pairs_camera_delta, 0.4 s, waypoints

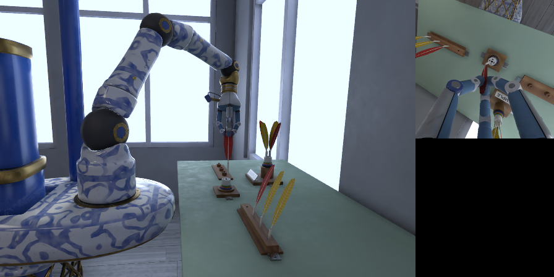R 75 -19 958, -3 98 -19, 1 19 98, 0, tips 0 -9 146, 6 4 145, -6 4 146. Base. Camera 345, 2 -99 -16

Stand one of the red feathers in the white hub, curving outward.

position x=-10 y=+9 z=+20 rotation rx=+1.0 ry=-8.0 rz=-1.1 grip=+3 thumb thumb_x=+0 thumb_y=+14 thumb_z=-8 index index_x=-16 index_y=-10 index_z=-12 middle middle_x=+17 middle_y=-11 middle_z=-13 | base forward=+0 left=+0 turn_left=+0.0
